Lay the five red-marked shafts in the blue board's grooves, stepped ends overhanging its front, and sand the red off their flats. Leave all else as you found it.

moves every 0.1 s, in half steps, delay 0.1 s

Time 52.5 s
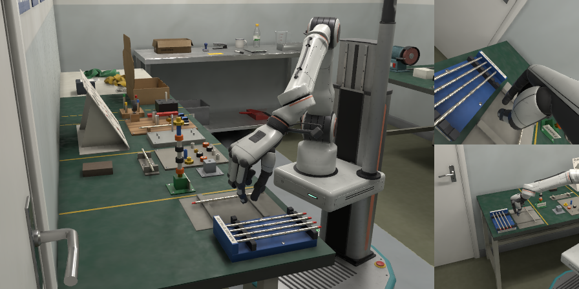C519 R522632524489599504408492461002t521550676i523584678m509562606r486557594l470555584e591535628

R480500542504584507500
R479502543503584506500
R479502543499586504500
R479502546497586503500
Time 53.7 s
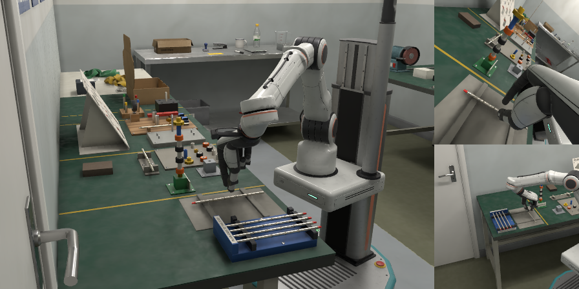C519 R509636547498600501471498596002t521550676i523584678m509562606r486557594l470555584e573549604

R502510504
hold
hold
hold
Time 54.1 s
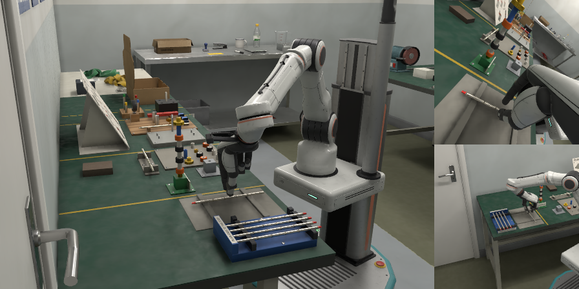C519 R509638548498600502474498596002t521550676i523584678m509562606r486557594l470555584e573549603

R500508503
R501518501
R500520503
R500516503
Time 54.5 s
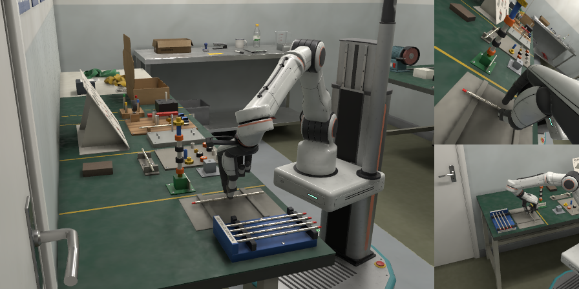C519 R509641547498600502474498596002t521550676i523584678m509562606r486557594l470555584e572550602

R500512503
R500510503
hold
R500500503
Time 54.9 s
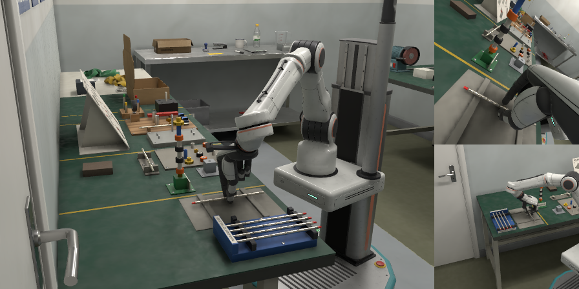C519 R509644548498600502474498596002t521550676i523584678m509562606r486557594l470555584e572551602

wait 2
Rt500504500i500496500
hold
Ri500496500
Rt500504500i500496500
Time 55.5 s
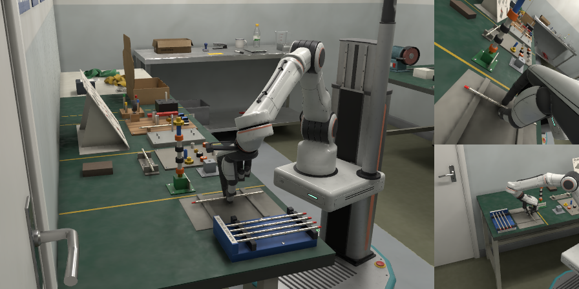C519 R509644548498600502474498596000t521553676i523581678m509562606r486557594l470555584e572550602

Rt500499500i500499500
Rt501503499i501497499m500500498r500500499l500500499
Rt501506497i501493497m500499495r500500496l500501497
Rt501509497i501491497l501501496
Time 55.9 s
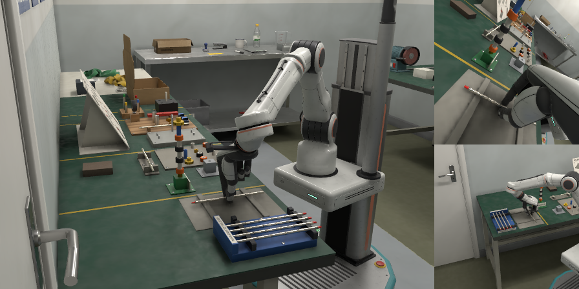C519 R509644548498600502474498596000t521553676i523579678m509562605r486557593l470555584e572550602

Ri501492497m500500495r500500496l501501496
Rm500500495r500500496l501501496
Rr500500496
Rt501509498m500500496r500501496l500501497
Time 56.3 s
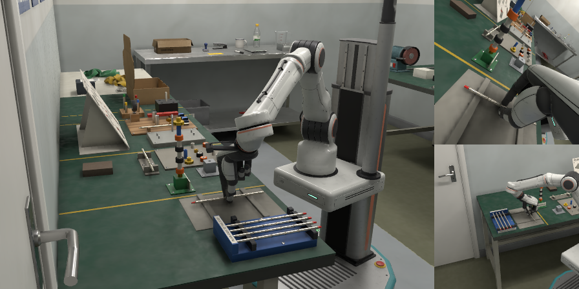C519 R509644548498600502474498596000t522554676i523578677m509562597r486557587l470557578e572551602

Rm500500496r500501496l500501497
R501492501
R501482501m500500496r500501496l500501497
R501464501500498500500
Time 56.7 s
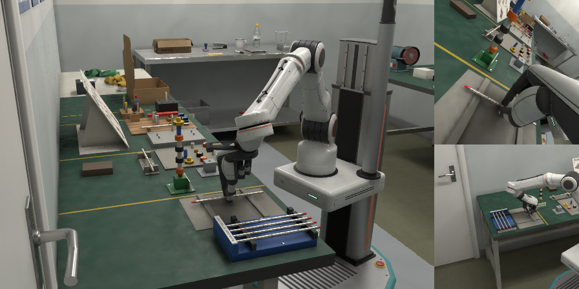C519 R509643547498600502473498596000t522554676i523579677m509562594r486558584l470558575e572550602

R501448501500496500500m500501496r499501497l500501498
R504446496500484500500
R510456490500464500500m500502498r499502498l500501499
R514470483500444500500
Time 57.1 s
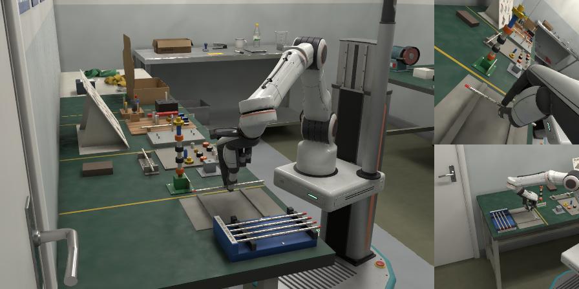C519 R510632546498600502460498592000t522554676i523579677m510563590r486559580l469559573e576547606

R516488477500432500500
R519496474500426500500
R520498472499424499500
R520498472499422499500
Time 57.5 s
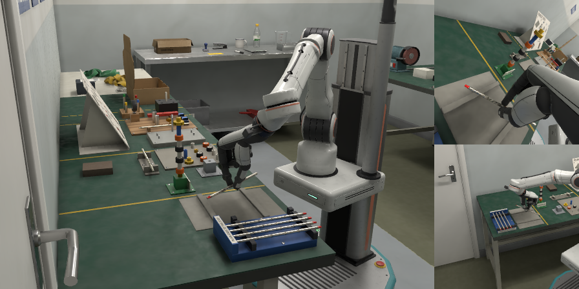C519 R514631540498600501418497557000t522554676i523579678m510564589r485560580l469560572e584540616

R519498474497424500500
R520498472496422499500
R519498474497424497500
R519498474497424497500
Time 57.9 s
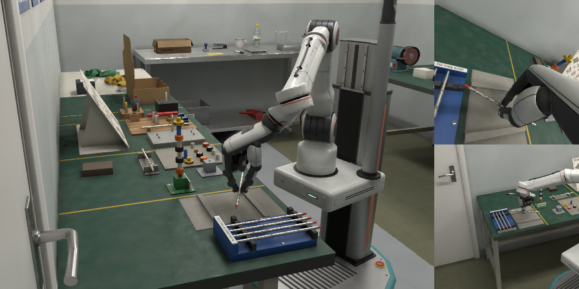C519 R518631534498600501400498503000t522555676i523579678m510564589r485560580l469560572e589536628

R517496473497422497500
R516496474496426499500
R516496477496432499500
R518498478496438499500
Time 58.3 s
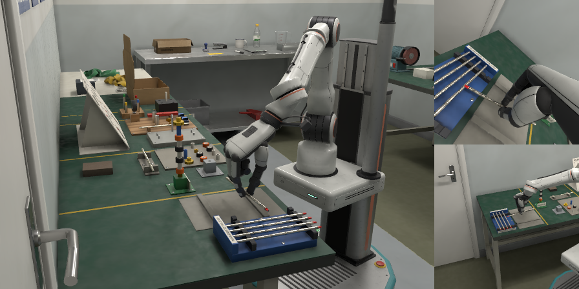C519 R522631528499600501414500450000t522555676i523579678m510564589r485560580l469560572e592534636

R513496480496446499500
R511498483496450499500
R509496484494454497500
R508496486494456497500
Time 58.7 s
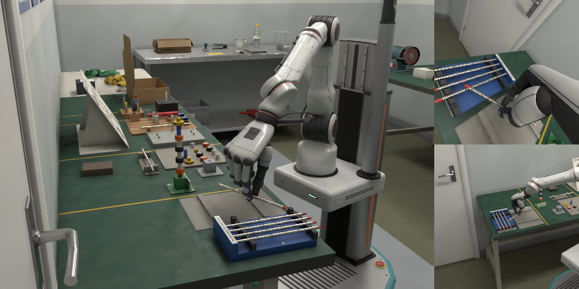C519 R525631523498600500440499420000t522555676i523579678m510564589r485560580l469560572e591534637

R508496486496460499500
R508498486496458499500
R509500484496458499500
R509498484494458497500
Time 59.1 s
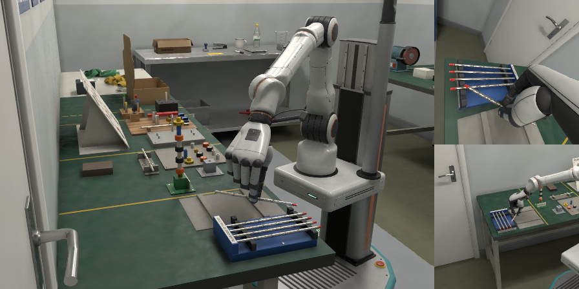C519 R527631520498600498467498406000t522555676i523579678m510564589r485560580l469560572e589534635

R511498485493456499500
R511498485489454498500
R511498485484454496500
R509502484481456496500
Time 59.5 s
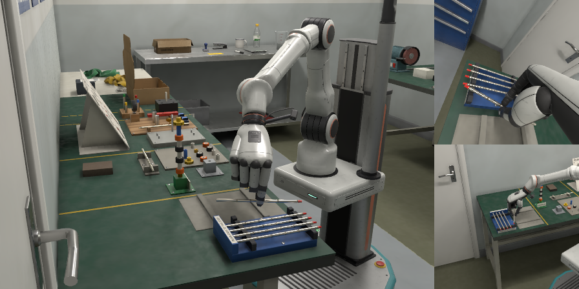C519 R530631516499600492501492400000t522555676i523579678m510564589r485560580l469560572e584536631

R508506483481460496500
R508512483487468496500
R505518486493484496500
R504516490
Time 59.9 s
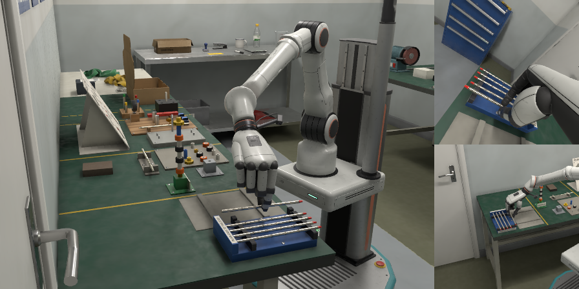C519 R531634512503599483523483404000t522555676i523579678m510564589r485560580l469560572e578538626

R503508497
hold
hold
hold
R500498503494500497500
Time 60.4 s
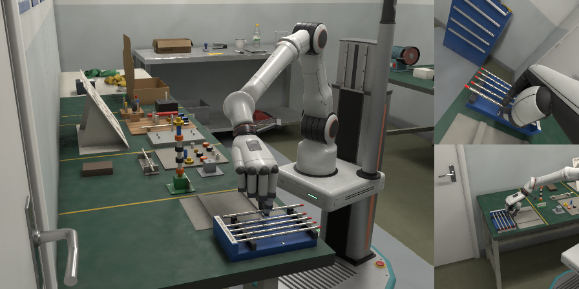C519 R532635511504598483523483404000t522555676i523579678m510564589r485560580l469560572e578538625

R499500501487498496500
R497502503479498494500
R494502503473498491500
R494504503474498492500
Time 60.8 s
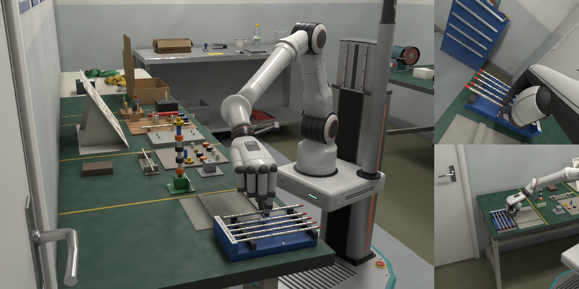C519 R532636510508596472524471407000t522554676i523579678m510564589r485560580l469560572e576539626

R496506502479498494500
R499508501487498496500
R497508503494500497500
R499504501
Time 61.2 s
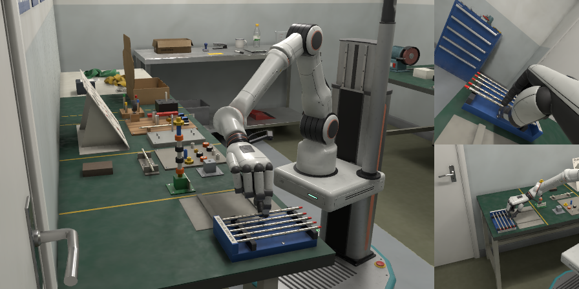C519 R531638510511591460524458412000t522554676i523579677m510564589r485560580l469560572e573540625

R501504501
hold
hold
hold
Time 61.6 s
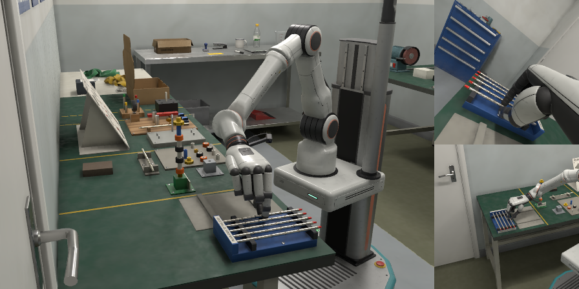C519 R531638510512591460523458412000t522554676i523579678m510564589r485560580l469560572e573540624

R500498503t500504499i501496499
R500496503t500499500i500499500
R499494504i500501500
R499494504t500498500i500502500
R500490506t500498500
R500486506
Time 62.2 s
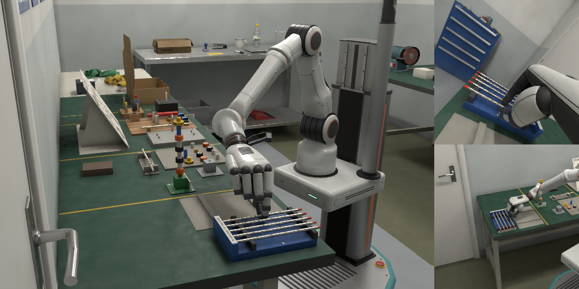C519 R531638510512591460523458412000t521553676i523581678m510564589r485560580l469560572e573540625

R500480503t500498500i499501500m500500503r500499502l500499502
R500472503500502500500i499502500m500498509r501496505l501497507
R505460510503510500500t500499500m500499506r500498508l501498505
R506450520507520501500t500499500m499499510r500499505l501498507
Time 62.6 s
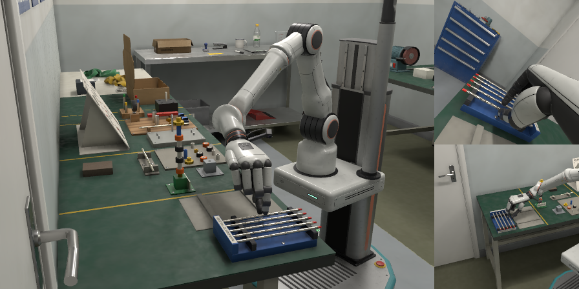C519 R530634510512591459523458412001t521550676i523582678m510563593r486559582l469558575e575539626

R507446534510532504500i500501500m499499507r500500503l500500504
R507452545513542504500m499499507r500500503l500500502
R507462545513542501500m500500503r500500503l501500502
R506470538510536501500m500500502r500500503l501500502
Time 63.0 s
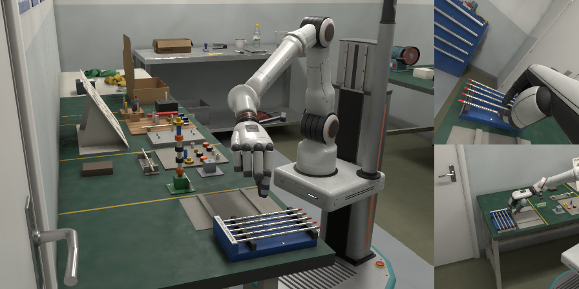C519 R531623518501594465498465406002t521550676i523584678m509561604r486557589l469557581e592533643

R504482525507524501500r500500503
R502488515504516501500m500500501r500500503l500499502
R499496507504508501500r500500503
R500498503l501499501
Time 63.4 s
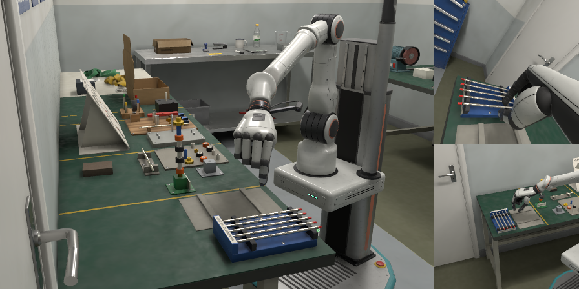C519 R531619523495595469482469407002t521550676i523584678m509562605r486557592l469556584e598533649

hold
hold
Rt500498501i499504501m500500501
Rt500484504i499519504m499498514r500500504l500499502
Rt499462504i499536504m498516546r499501534l502495518
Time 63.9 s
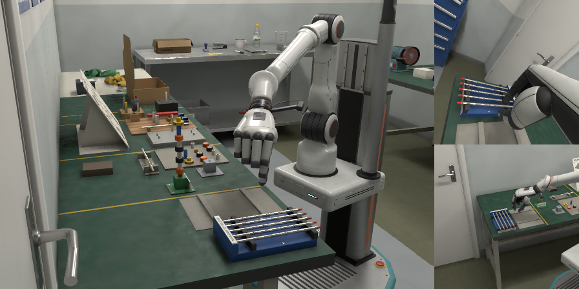C519 R532619523495595470482470406004t521548677i522586678m509562606r486557594l470556585e598533648

Rt501450501i505546501m496558567r496537571l498512553
Rt501451495i503536498m498577555r494580571l493558566
Ri503529495m499561525r497582542l487586544
R500498503i505516496m500530503r500557508l492572510
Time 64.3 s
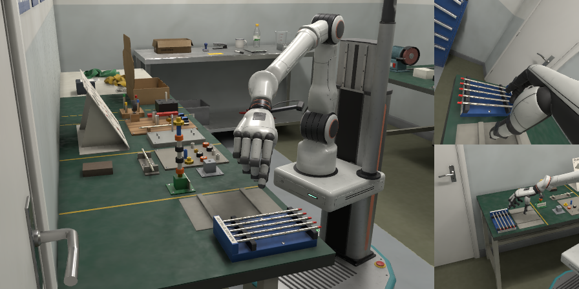C519 R532619523495595470482470406116t522493678i525636680m505624678r481610672l465586651e598533648

Rm500517499r502523498l499536493
Rr501511498l500516493
hold
Rr500502500
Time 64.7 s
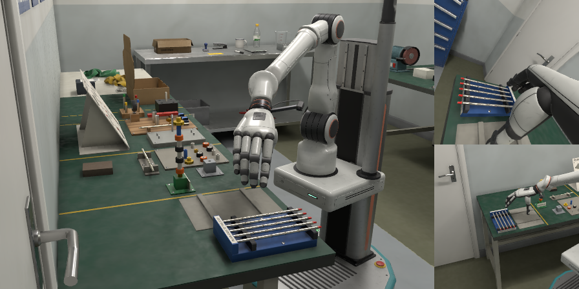C519 R532619523495595470482470406136t522485675i530649677m506648678r483649672l461644647e598533648

Rm500501500
hold
R500500506501502499500t500510501i500495501m500494500r500493500l500497502
R500502511504508498500t500516501i500489501m500488500r500488500l501493504
R502506518507516498500t499515501i500488501m500488500r500488500l501492504
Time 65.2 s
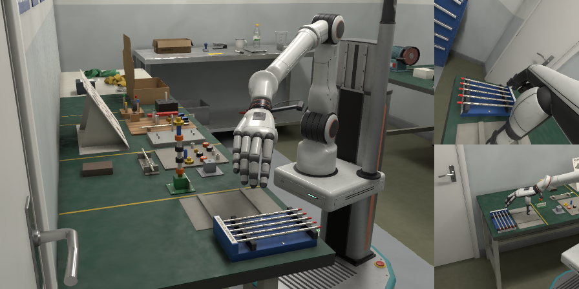C519 R532619524495596471481471406134t522490676i530645678m506646678r483646673l460645647e598533649

R502508524508524497500t499512500i500489500m500488500r500488500l501491504
R502508527511526497500i500489500m500488500r500488500l500492503
R502508524511524497500t500506500i500489500m500489500r500489500
R501508523513524495500t501509500i500498500m500499500r500495500l500495502
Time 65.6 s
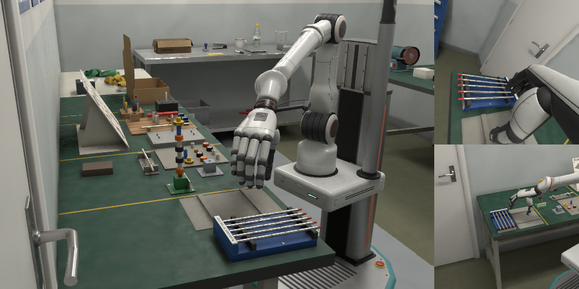C519 R532622529493597479464478410103t521505676i530629678m506629678r483630673l461634652e601533653

R501508525513524495500t500503500i500500499m500499500l500495502
R501508525514526497500t500503500i500499500m500498500r500499500
R501510528515528495500t500514500i500490500m500493500
R500510533517532494500t500499500i500497500m500498500
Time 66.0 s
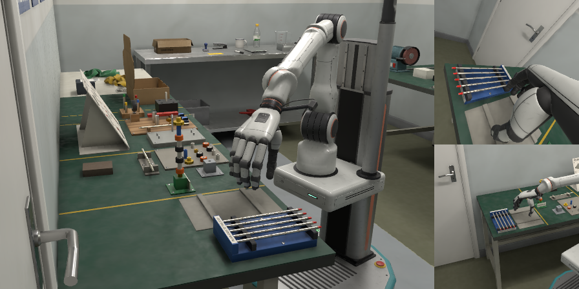C519 R532624534494599488446487417094t521511677i530626678m506626678r483626673l461628654e602533655

R499512540518538492500t500496500l500499501
R499516548517546494500m500501500
R499522557515554495500
R501520558507554498500
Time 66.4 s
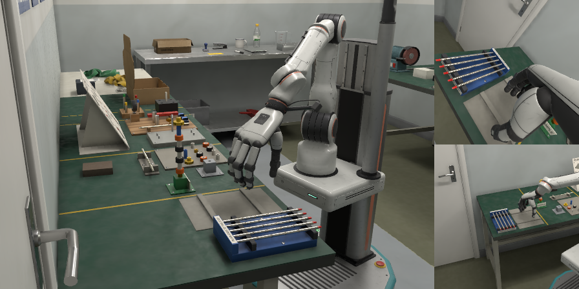C519 R532627544499600500422499437093t521510677i530624678m506624678r483626673l461627655e602533656

R502518554499548501500
R500514541496534502500l500501500
R501508525499522501500
R500504514
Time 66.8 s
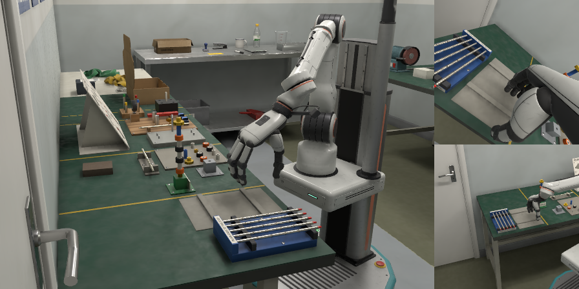C519 R532631554499600498407499464093t521509677i530624678m506624678r483625673l461628655e603534660

hold
R500500503501500499500
R500500500
hold
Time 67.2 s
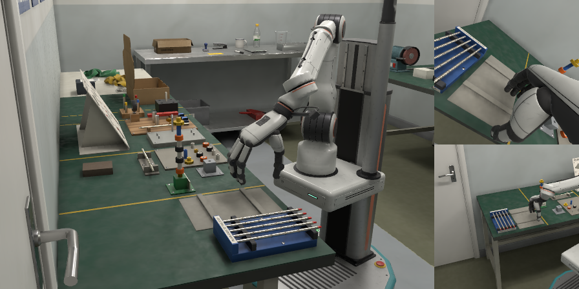C519 R533631555499600499406499467094t521509677i530624678m506624678r483625673l461626655e603533660

hold
hold
R493496513500498500500
R483492527501496501500
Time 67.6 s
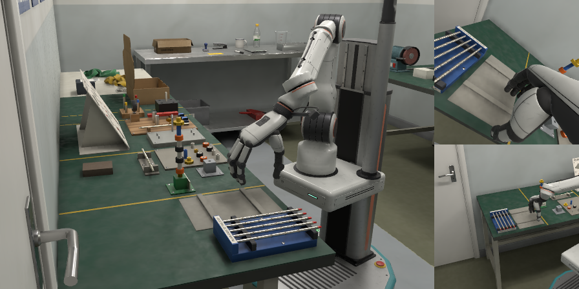C519 R532631555499600499406499466094t521509677i530624678m506624678r483625673l461626655e603534660

R466486551503492500500
R454482569504488501500
R443478581506484503500
R441476587506484503500
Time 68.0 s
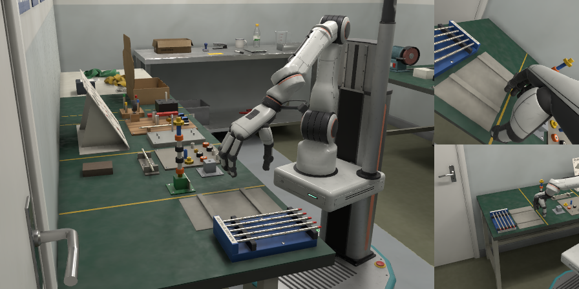C519 R523628569498600502409499458094t521509677i530624678m506624678r483625673l461626655e611535666

R441476590506484503500
R444478587506486505500
R439476588506486505500
R441476587507484504500
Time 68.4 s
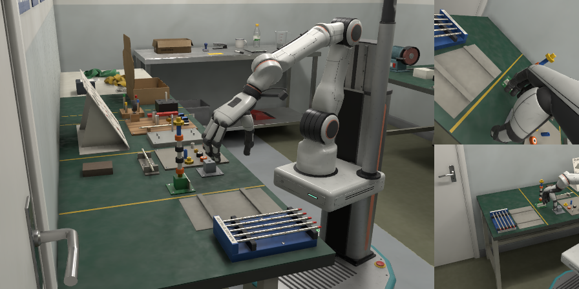C519 R509623588496600505415499448094t521509677i530624678m506624678r483625673l461626655e620537664

R438478587507482504500
R435482584506482505500
R426482573507480507500
R417486562510474507500
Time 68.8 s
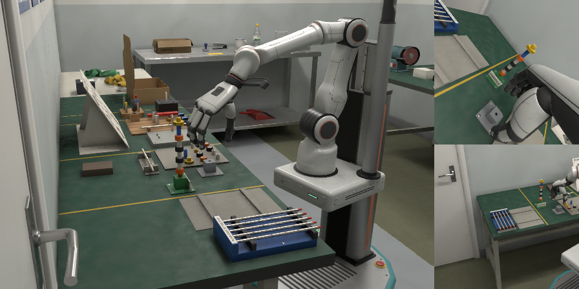C519 R495618606491599508423499436094t521509677i530624678m506624678r483625673l461626655e619535655

R407490547510470510500
R401496530510466512500
R396502512510464512500
R394506499510462512500
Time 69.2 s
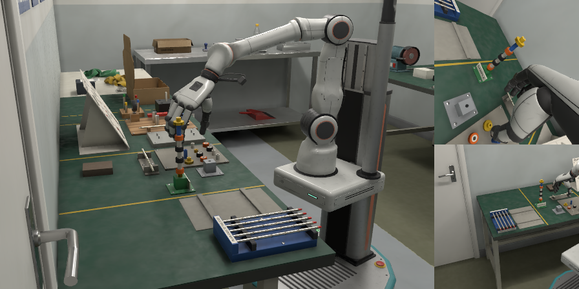C519 R472617613482598512442500419094t521509677i530624678m506624678r483625673l461626655e599533649

R398506492508462512500
R395506492506462514500
R394506491505462515500
R398506492503462517500
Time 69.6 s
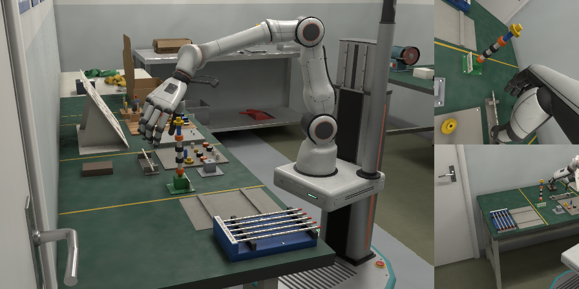C519 R449618612470595511467501406094t521509677i530624678m506624678r483625673l461626655e574536647

R396504494502462518500
R394506494502462518500
R396506494501464517500
R398506495499464516500
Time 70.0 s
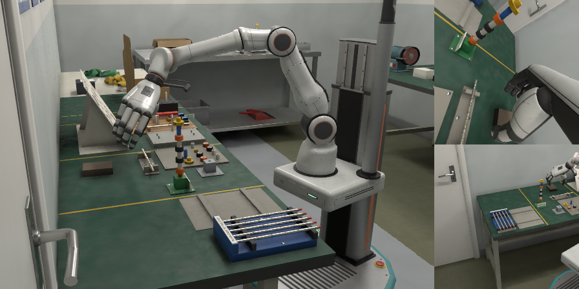C519 R425620610458591502495501400094t521509677i530624678m506624678r483625673l461626655e551546646

R409506495498466514500
R419506496499470513500
R429512497499474513500
R439526495498480511500
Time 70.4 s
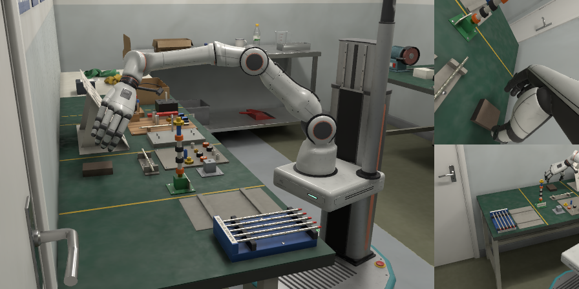C519 R406622608451587491519500402094t521509677i530624678m506624678r483625673l461626655e529565648

R446538496499482510500
R465538497499488507500
R486536498
R499520499
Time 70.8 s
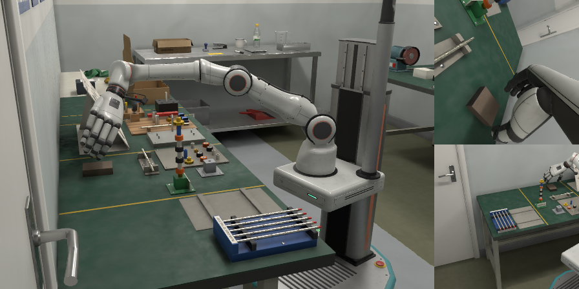C519 R398630607449585486528500404094t521509677i530624678m506624678r483625673l461626655e520579648

R503506500
hold
hold
hold
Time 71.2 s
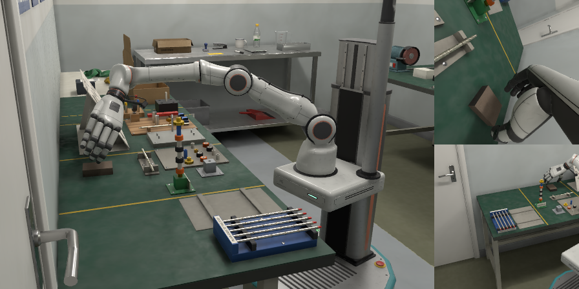C519 R398631607449585486527501404094t521509677i530624678m506624678r483625673l461626655e520578648

hold
hold
R503496497
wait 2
R503498500
hold
R503500500t500504500i500495500m500496500r500496500l500499500
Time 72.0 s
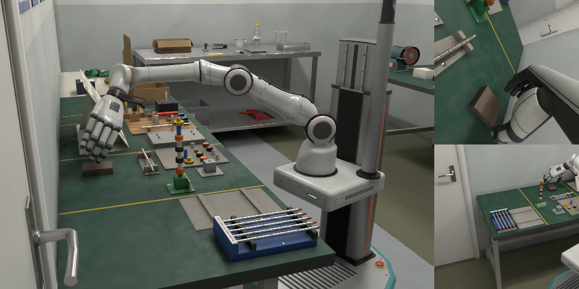C519 R398631607448585486527501404094t521509677i530624678m506624678r483625673l461626655e520578648

R506512500t500506500i500496500m500498500r500494500l500496500
R507526501500504500500t500501500i500498500m500499500r500499500l500499500
R508542500500506500500t500502500i500498500m500499500r500498500l499501499
R508546500t500514499i500491500m500495499l499504498
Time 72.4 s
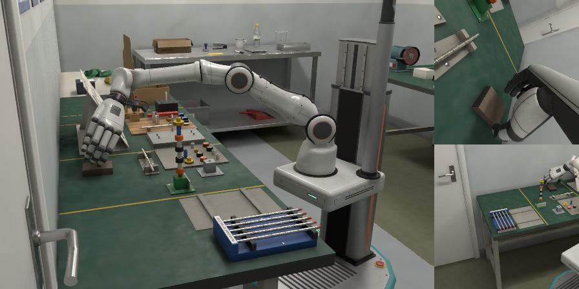C519 R399637607448585487525501403087t521512677i530620678m506622678r483622673l462619657e522575648

R506540500t500501500i500499500m500497500l499507498
R504524501t500498500l499505498
R504512501
Rl499504499
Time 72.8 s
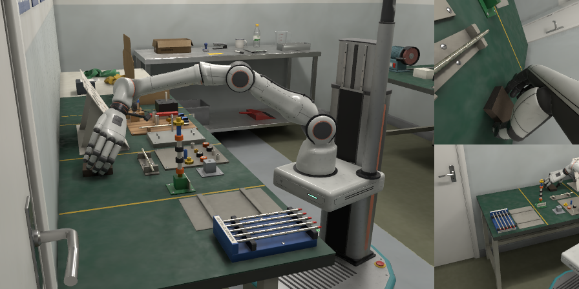C519 R399644607448585487525501403083t521515677i530619678m506619678r483620673l462619657e522575648

Rl498505498
hold
Rt500504500i500496500m500496500r500496500l499505498
Rt500510500i500490500m500491500r500491500l499500498
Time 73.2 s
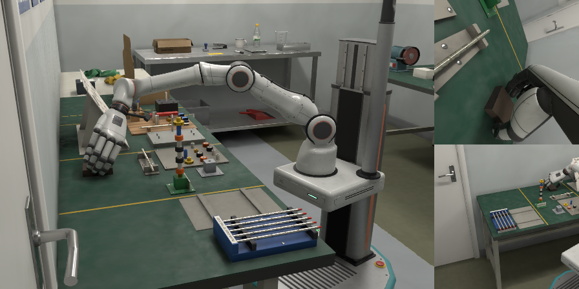C519 R399644607448585487525501403083t521514677i530618678m506618678r483620673l462619657e522575648

Rt500512500i500488500m500488500r500488500l499498498
Rt500511500i500489500m500489500r500489500
Rt500505500i500497500m500499500l500493499
Rt501520497i500490499m500496499r500495500l500490500
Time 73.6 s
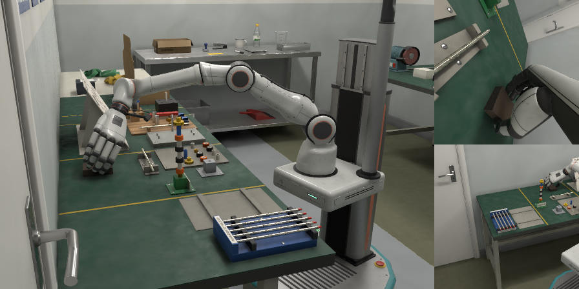C519 R399644607448585487525501403061t521525677i530607678m506607678r483606673l461616655e522575648

Rt503534492i499483497m500492498r500496500l500490500
Rt503536490i499480496m500489497r499496500l500493500
Rt502526493i499483497m500489498r499494500l500493500
R501498499500502500500t501512497i500488498r500493500l500493500
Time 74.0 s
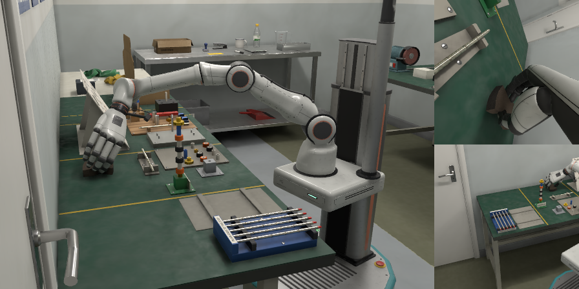C519 R399643607448585487525501403028t522549672i529597677m506600676r482601673l461604655e522575648

Rt501502501i500493500m500495501r500494500l500493500
Rt501497502i500496500r500495500l500494500
Rt501496502i500497500m500498501r500496500
Rt500498501r500496500l500496500
